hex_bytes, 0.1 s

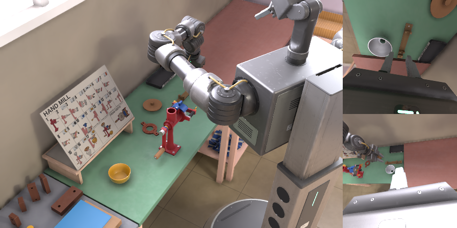R 386 795 1587, -70 65 28, 37 0 93, 0. L 98 1054 1523, 2 96 27, -85 -13 52, 34. Base. Camera 1908, 0 65 76, 100 0 0

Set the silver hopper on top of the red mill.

800800800800800800FEE7AC7BA89286982E7EDB0F800800800
